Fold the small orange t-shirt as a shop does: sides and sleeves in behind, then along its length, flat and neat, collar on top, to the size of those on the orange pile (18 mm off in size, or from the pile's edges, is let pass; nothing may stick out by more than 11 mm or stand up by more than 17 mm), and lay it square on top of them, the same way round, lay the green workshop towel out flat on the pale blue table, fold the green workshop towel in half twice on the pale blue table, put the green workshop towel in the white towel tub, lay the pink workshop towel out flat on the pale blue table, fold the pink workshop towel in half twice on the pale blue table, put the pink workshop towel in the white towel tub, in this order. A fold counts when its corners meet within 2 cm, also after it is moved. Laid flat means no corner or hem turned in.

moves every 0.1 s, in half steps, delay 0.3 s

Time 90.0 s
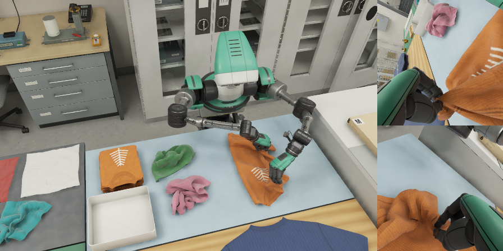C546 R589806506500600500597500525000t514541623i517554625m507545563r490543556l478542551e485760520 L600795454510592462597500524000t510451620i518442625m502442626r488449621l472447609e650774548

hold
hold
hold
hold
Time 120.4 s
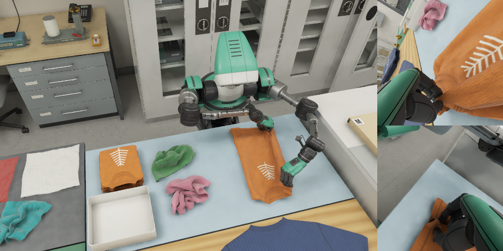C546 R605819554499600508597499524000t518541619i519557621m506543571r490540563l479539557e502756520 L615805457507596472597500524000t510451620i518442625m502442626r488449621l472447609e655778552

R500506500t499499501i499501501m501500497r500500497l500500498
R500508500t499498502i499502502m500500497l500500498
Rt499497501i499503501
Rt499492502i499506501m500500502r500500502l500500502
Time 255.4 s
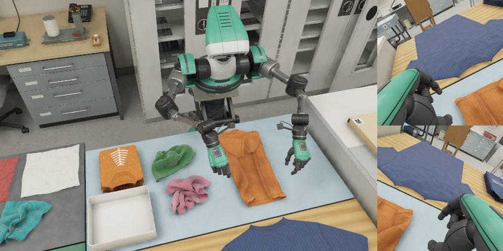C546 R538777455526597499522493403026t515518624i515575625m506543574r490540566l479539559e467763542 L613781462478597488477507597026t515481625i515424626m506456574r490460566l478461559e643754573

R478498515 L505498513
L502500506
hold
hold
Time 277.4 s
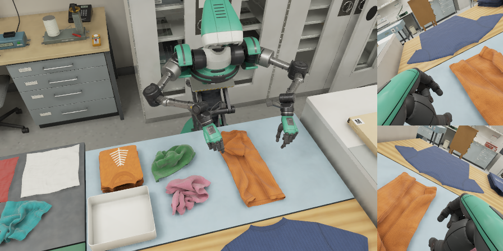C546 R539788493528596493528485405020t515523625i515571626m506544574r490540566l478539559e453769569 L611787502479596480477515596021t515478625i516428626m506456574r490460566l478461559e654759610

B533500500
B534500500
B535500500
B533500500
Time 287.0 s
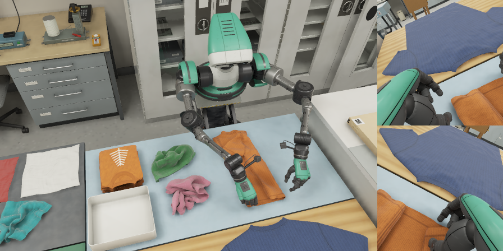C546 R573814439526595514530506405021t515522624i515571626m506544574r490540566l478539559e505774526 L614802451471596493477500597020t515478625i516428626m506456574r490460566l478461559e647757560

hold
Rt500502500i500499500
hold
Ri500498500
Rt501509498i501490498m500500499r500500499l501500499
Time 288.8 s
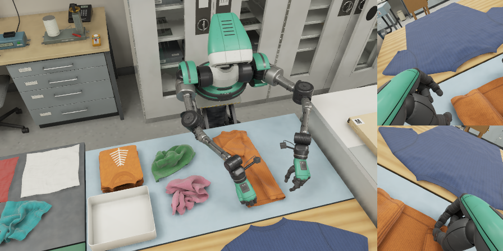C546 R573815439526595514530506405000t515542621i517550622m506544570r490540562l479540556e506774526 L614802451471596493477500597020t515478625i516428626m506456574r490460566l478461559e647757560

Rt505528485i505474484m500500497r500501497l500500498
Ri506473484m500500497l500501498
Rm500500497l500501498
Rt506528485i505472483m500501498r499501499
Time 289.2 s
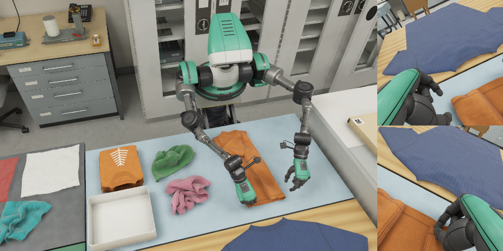C546 R573815439526595514530506405000t514543621i518550622m506544566r490541558l479540553e506774526 L614802451471596493477500597020t515478625i516428626m506456574r490460566l478461559e647757560

Ri506472483
Rt507529485i506472482m500501499r500501499
Ri506471482r500501499
hold
Rt508530484
R500500504i506471481
R500502506i506470481
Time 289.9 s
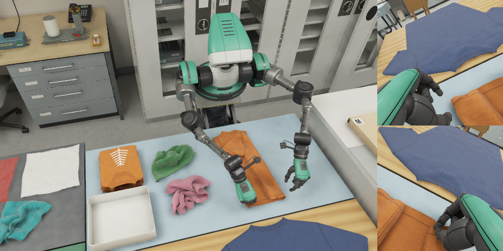C546 R573815439526595514530506405000t512543622i517549623m507545563r490543556l478541551e506774526 L614802451471596493477500597020t515478625i516428626m506456574r490460566l478461559e647757560

R500504506497500499500t508530483
R500504506495500498500
R500502506495500498500t508531483
R504500505496500500500
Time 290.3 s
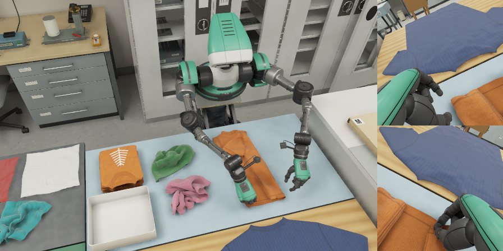C546 R573815440527595514530505405000t511543622i518549624m507545563r490543556l478541551e504776526 L614802451471596493477500597020t515478625i516428626m506456574r490460566l478461559e647757560

R506502500497500499500
R511502494497500499500i506470480
R512500491497500499500
R513498489496500500500
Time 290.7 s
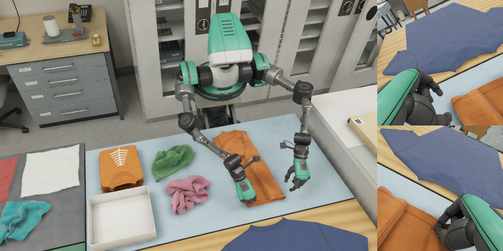C546 R573816440527596511530502405000t510544621i518549624m507545563r490543556l478541551e502778526 L613802451471596493477500597020t515478625i516428626m506456574r490460566l478461559e647757560

R512498491
R510498492497500499500i506471481
R510498492497500499500t510519489i503486491
R507500491496500500500i503489493
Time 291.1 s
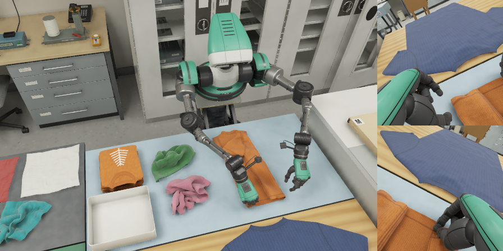C546 R576816438528596509530500405000t509554617i520535616m507546562r490543556l478541551e506776526 L614802451471596493477500597020t515478625i516428626m506456574r490460566l478461559e647757560

R507498495t506485508i497518510m500498512r500498510l501498508
R504500499t506486508i497516508
Rt506488506i498511505
Rt506492505
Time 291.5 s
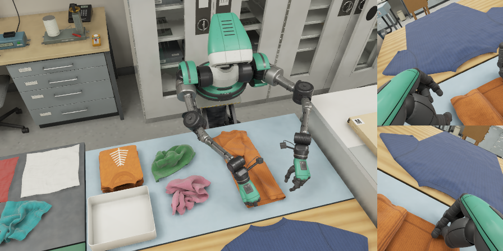C546 R577816437528596507531498405000t509553618i519537619m507545565r490541559l479540553e508775527 L614802451471596493477500597020t515478625i516428626m506456574r490460566l478461559e647757560

Ri498511505l500500501
R498494501t506488504i497516505 L497500499
R499488503t507491503i498512504 L494500496
R499480503t507486503i497516503 L491504493500498500500
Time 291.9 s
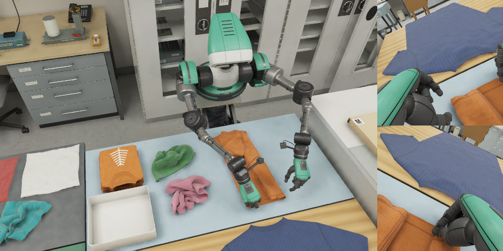C546 R578816436528596507531498405000t508550621i518542622m506544574r490541566l479539559e509775527 L614802451471596493477500597020t515478625i516428626m506456574r490460566l478461559e647757560

R497476503502502499500t507490504i498512504 L488506490
R494476502t507486503i497516503 L485508488500498500500
R494480500502502499500t507490503i498512504 L483506489t500501500
R492484501502502499500t507486503i498516504 L483508489i499500500
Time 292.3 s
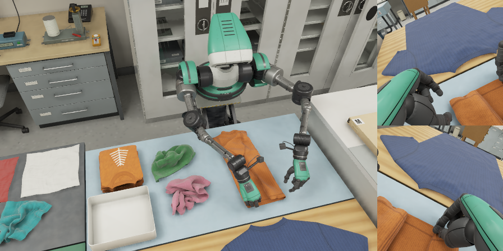C546 R577813437528596507530498405000t508546622i518546622m506544574r490541566l479539560e508774526 L612803450471596493476500597020t515478625i516428626m506456574r490460566l478461559e645757559

R490484502t505494501i499507501 L483510489498500501500
R485486501502504499500t501494500i499506500 L484510491499498503500i500499500
R484490502t500497500i499503500 L482510492
R482492502501502497500t500495500i499505500 L485510495
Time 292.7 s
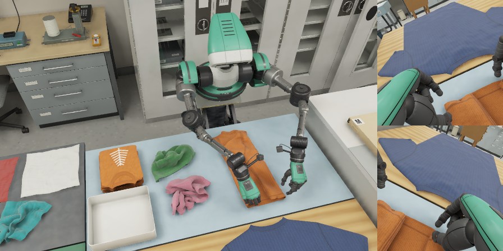C546 R576810437529595508529499404003t515534624i516560626m507544574r490541566l479539560e506774526 L609805447471595493476500597021t515478625i515428626m506456574r490460566l478461559e642758557

R481496501501502497500t500498500i500502500 L488512496
R483496500t500495500i500505500 L490510497
R490498502t500492500i500508500 L492506496
R494498500 L497502499498500501500
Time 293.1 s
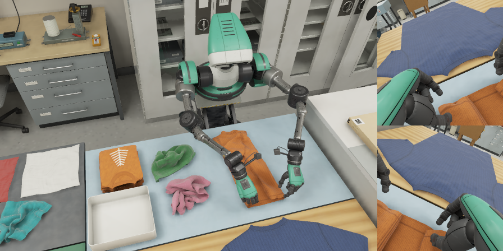C546 R572808437530595508527500404010t515529624i515565625m507544574r490541566l479539560e502774525 L606807446470595493475500597022t515478625i515427626m506456574r490460566l478461559e640760555

R498500501 L498500501
hold
hold
hold
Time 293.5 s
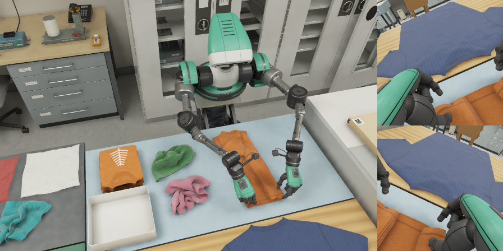C546 R571808437531595508526500404021t515522624i515572626m507544574r490541566l479539560e501775525 L605808445470595492475500597022t515478625i515427626m506456574r490460566l478461559e639760555

R498504501 L498504501
R498510501 L498510501t500501500
R499518503500502500500 L499518503
R499522503t500499500i500501500 L497522503
R499524503 L497524503
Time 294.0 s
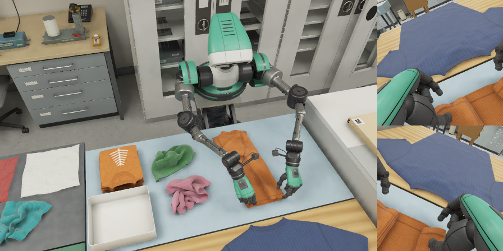C546 R571809437530595508526500404022t515521624i515572626m507544574r490541566l479539560e501775525 L604809445470595492475500597022t515479625i515427626m506456574r490460566l478461559e639761555

R498524501 L497524503501500502500
R501520502 L497520503
R501514502 L499514503
R501506502
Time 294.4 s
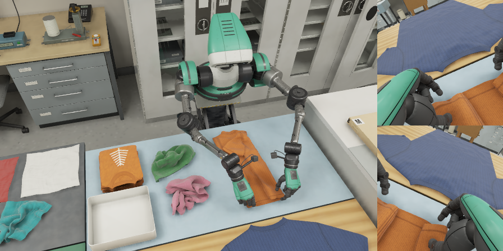C546 R571814437531595508526500403023t515521624i515573626m507544574r490541566l479539560e500778526 L604814446469595492475500597022t515479625i515427626m506456574r490460566l478461559e639763555

L501502502
hold
hold
R500500500 L500500500
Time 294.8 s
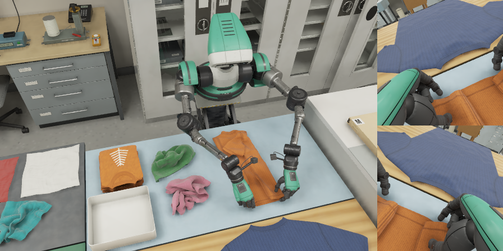C546 R571816438531595508526500403023t515521624i515573626m507544574r490541566l479539560e500779526 L604816446469595492475500597022t515479625i515427626m506456574r490460566l478461559e639764555

R500502500 L498502501
R503504501 L497504499
R503506501 L497504499
R503506501 L498504501
R501504502 L498504501
R503504501 L498506501
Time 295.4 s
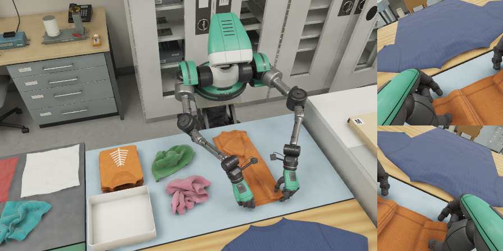C546 R571816438531595508526500403023t515521624i515573626m507544574r490541566l479539560e500779526 L604816446469595492475500597022t515479625i515427626m506456574r490460566l478461559e639764555

R503506501
Rt501500500
hold
R500506500 Lt499501500
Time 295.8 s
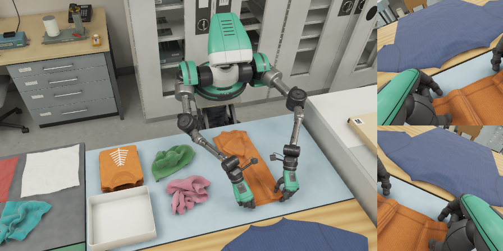C546 R571817438531595508526500403023t515521624i515573626m507544574r490541566l479539560e501779526 L603817446469595492475500597022t515479625i515427626m506456574r490460566l478461559e639764555

L497506499
Rt500501500i500497499 Lt500496499i500504499
Rt500510499i501488498m500500498r500500498l500500498 Lt500492498i500508498m500500498r500500498l501500499
Rt500502500i500497500m500499500r500499500l500499500 Lt500498500i500502500m500501500r500500499l501500500
R502506499t500512498i501489498m500500498r500500499l500500499 Lt500494499i500505499m500500499r500500499l500500499
Rt499497501i499505501m500500501r500500501l500500501 Lt500490498i501509498m500500497r500500497l500500497
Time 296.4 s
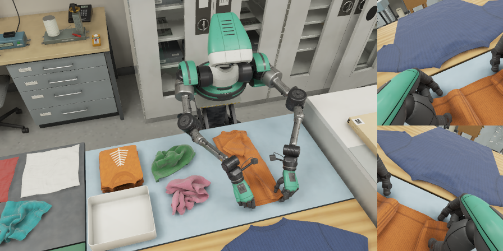C546 R571817438531595508526500403021t516522624i515571625m507544574r490541566l479539560e501780526 L603817446469595492475500597019t515477624i516430625m506456574r490460566l478461559e639765555

Rt498495501 L500506500t500492499i501508499m500500497
Rt498496501i499505501 Lt500489498i501510498m500500497r500500497
L499506498m500500497r500500497l501499498
R500508500501500502500t498497501i500499500 Lt499496500i500503500m500500497l501499498
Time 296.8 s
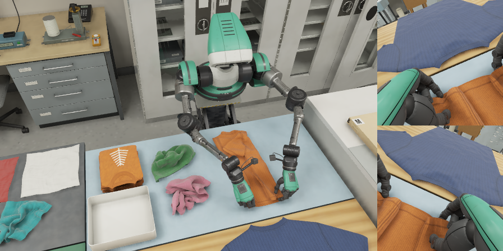C546 R572818438531595508526500403013t516527624i515567625m507544573r490540566l478539559e501780526 L603817446469595492475500597007t516469623i516438623m506456571r490460563l479461557e639765555

Lt499500501i499499501m500500497r500500497l501499498
Lt499502501i499498501m500500497r500499498l500499498
R497508499t498496501 Lm500499499
Rt499503499i500496499 Lt499503501i500498501r499499500l500499500
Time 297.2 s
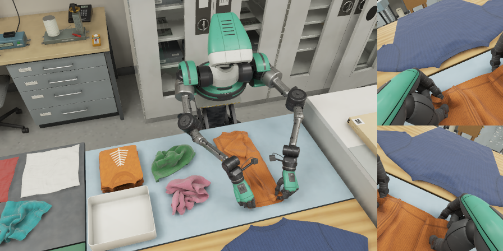C546 R572817438530595508526500403015t516527624i515569625m507544574r490540566l478539560e501779526 L603817446469595492475500597000t516463622i517443623m506457567r490460560l479460554e639765555

Rt501513497i502486497m500500498r500500498l501500498 Lt499505501i500496501m500500504r500500502l501501502
Rt501523493i503478493m500500497r500500497 Lt499508502i499493501m500500505r500501506l501502506
Rt501522493i503480493m500500497r500500497l501501497 Lt499509502i499493501m500500503l500502505
R499504498t500510497i501492497m500500497r500500497 Lt498509502m500500502r500500504
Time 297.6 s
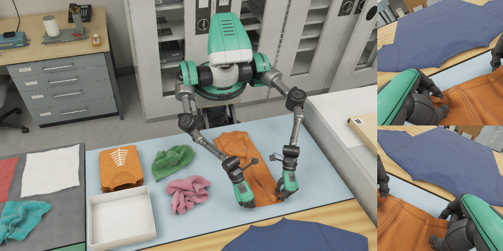C546 R572818438530595508526500403008t516530623i516564624m507544574r490540566l478539559e501779526 L603817446469595492475500597001t516464623i516440624m506456566r490459559l479459553e639765555

R500504500t500504499i501496499m500500497r500500497l501500498 L498508501t498509501m500500502r500500502l500500502
R500506500t499501500i500499500m500500497r500500497l500500498 Lt497509501m500500502
Rt499499501i500501501m500500497r500500497l500500498 Lt497509501m500500502l500500501
Rt499498501i499502501m500500497l500500498 Lm500500502
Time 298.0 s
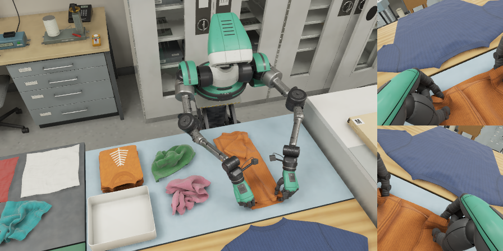C546 R572818438530595508526500403000t517539622i517556622m507544569r490540562l479540556e501780526 L603817446469595492475500597009t517469624i515434625m507456571r490460565l479461559e639765555

Rt499497501i499502501r500501499l500501498 Lt497507502
R499508498t499496501i500502501l500501500 L500508500t498503501i500501500m500500502
Rt499494502i500503501m500500502r500500502l500500502 Lt500488497i502514496m500500499r500500499l500500499
Rt498491502i499505501m500498505r499501504l501499505 Lt501474491i504527490m500500497r500500497l501500497
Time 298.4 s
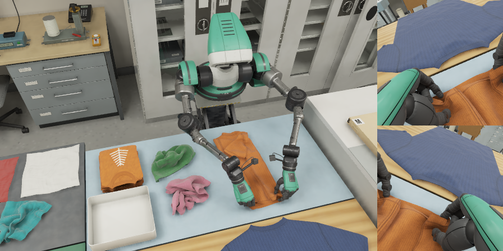C546 R572818438530595508526500403000t517539622i516558624m507544566r490541559l479540553e501780526 L603817446469595492475500597013t516473624i515433625m507456573r490460566l479461560e638765555

Rt498491502i499505501m499500507r500499506l500499505 L500508500t502469487i505529486
Rt498493502i499502501m499500506r500499505l500499504 Lt503473487i505523487m500500497r500500497l501499497
Rt499499501i500498500 L500506500i505523488m500500497r500500497
Rt499506499i501491498m500500499r500501499l501500499 Lt502476489i504522489m500500497r500500497l500500498
R498508501t500511497i502486495m500500497r500500497l501500497 Lt502479491i504520491m500500497r500500497l500500498
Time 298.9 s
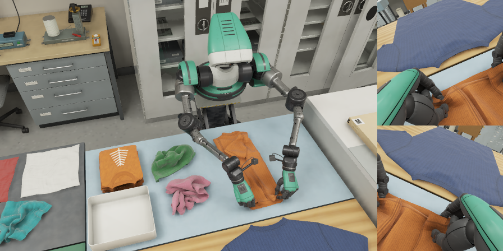C546 R572818438530595508526500403002t517536623i516562625m506543572r490540564l479539558e501779526 L603817446469595492475500597000t517462621i517447622m507456571r490460563l479461557e639765555

Rt499507498i501492497m500500497r500500497 Lt501483494i503516494m500500497r500500497l500500498
Rt499503499i501497499m500500497r500500497l501500497 L499508498t500489497i502510497m500500497l500499498
R499508498t499508497i501492497m500500497r500500497 Lm500500497r499499498l500499498
Rt500513495i502487495m500500497r500500497l500500498 Lt499492498i499508497
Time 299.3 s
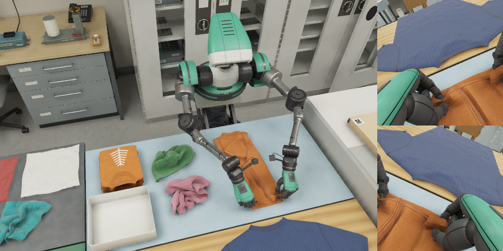C546 R572818438530595508526500403000t517540622i516556624m506543571r490540563l479539557e501780526 L603817446469595492475500597000t517462622i517446623m507456567r491460559l479460554e639765555

Rt501522490i504478489m500500497r500500497l500500498 Lt500482493i501517492m500499499r500498499l500499499
Rt503529485i506471484m500500497l500501498 Lt503471485i505528484r500498500
Rt503530484i506470483m500500497r500501498l500501498 L500508500t502469483i501530481r500498499
Rm500500497 Li498529482
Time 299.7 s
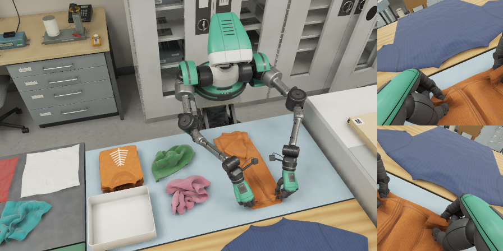C546 R572818438530595508526500403000t517540622i516556624m506543568r490540560l479539554e501780527 L603817446469595492475500597000t517461623i518446624m507456564r490459557l479459552e639765555

Ri506469482m500501498r499501499l500501499 Lt506470484i504531481
Rt503530483r499501499l500501499 Lt507470484i506532481
R499508498m500501499 Lt507469484m500500499
Rr500501499l500501499
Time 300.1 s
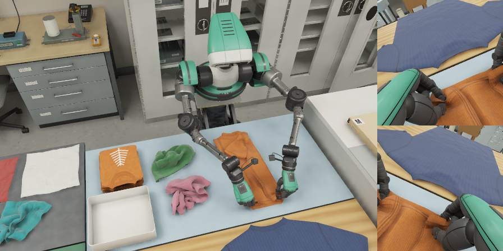C546 R572818438530595508526500403000t517541622i517557624m506544564r490541558l479540552e501780527 L602817446469595492475500597000t512459622i517446624m507455563r490457556l478459551e639765555

Rr500501499 Li507533480
Rr500501499 Lt508468483
Rr500501499
R499506498
R499498498 L502502499
R498488501 L503492501
R499472503i507468482 L501476504502498499500
R498456505499500498500i506468482 L500460506
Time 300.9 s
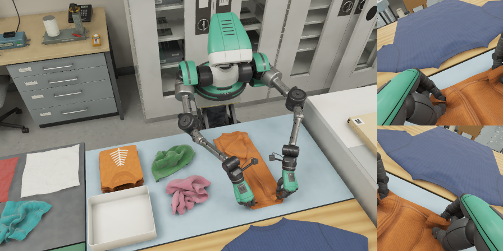C546 R572818438530595508526500403000t517542622i517557624m506545563r490543556l478542551e501780526 L602817446469595492475500597000t512459622i517446624m507455562r490457556l478459551e639765555

R497444510 L499448509i507533480
R493442511t503531483 L498448511
R494444513 L495446515
R493446515 L494448519500498500500
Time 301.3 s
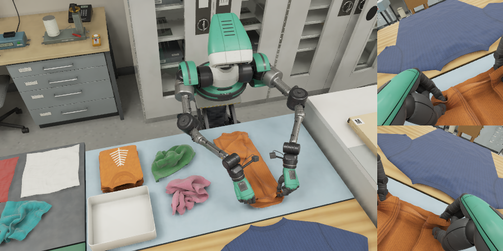C546 R571811439531595508526500403000t517541622i516556624m506545563r490543556l478542551e499778526 L603811447469595492474499597000t512460622i517446624m507455562r490457556l478459551e640762555

R493446522499498498500i506467481 L496446523497498499500i507533480e521470516
R490444525 L493446526e521470518
R490446529497498499500 L490446531497500499500e521470518
R490450531i506467481 L489450534t508467482
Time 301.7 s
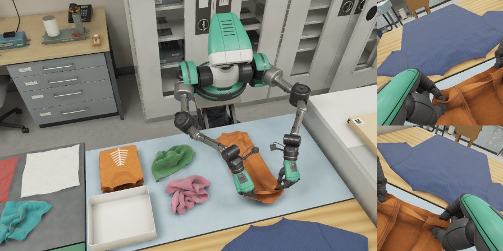C546 R570800442531595508526499403000t517542622i517556624m506545563r490543556l478542551e495775525 L602800450470595491473500596000t512460622i517446624m507455562r490457556l478459551e644757558

R491452533t503532483 L489452534498498501500
R490456536497498499500 L490456536
R487460539 L489460538497500499500
R485464542497498499500t503532482e465496502 L487462541
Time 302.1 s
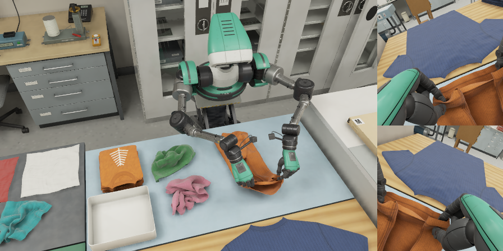C546 R568789448532595506526498404000t517541622i517556624m506545563r490543556l478542551e490774525 L600790457470595489473502596000t512460622i517446624m507455562r490457556l478459551e648752562

R487466545497500499500i507466480 L485466546497500499500
R486468548496500500500 L486466548496500500500
R488472547 L486472548e523484528
R488476543497498499500 L486476543497502499500
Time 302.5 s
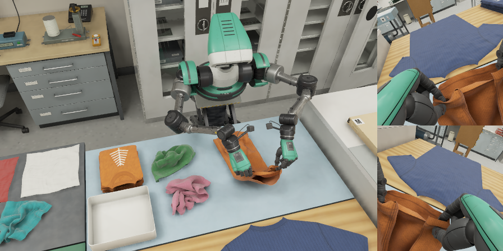C546 R566782456533594504527495404000t517542623i516557625m506545563r490543556l478542551e483774526 L598782465471595487472504596000t512460622i517446624m507455562r490457556l478459551e652748566

R490482536 L487484535
R491488527500500500500 L492488524497500499500
R497494516500500500500 L494494513
L500498504500500500500
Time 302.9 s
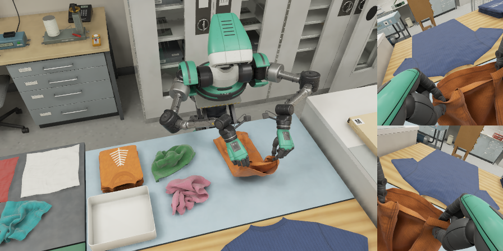C546 R563777464533594502527492404000t517542623i516557625m506545563r490543556l478542551e477775527 L595777473472595485473507596000t512460622i517446624m507455562r490457556l478459551e656746571

R500500500 L501500502
hold
hold
hold
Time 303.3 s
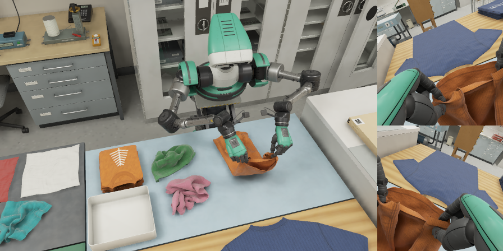C546 R563776466533594502527492404000t517542623i516557625m506545563r490543556l478542551e476775527 L595777475472595484472508596000t512460622i517446624m507455562r490457556l478459551e657746571

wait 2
B493499500
B480498500
B463497500
B449496500
B440494500
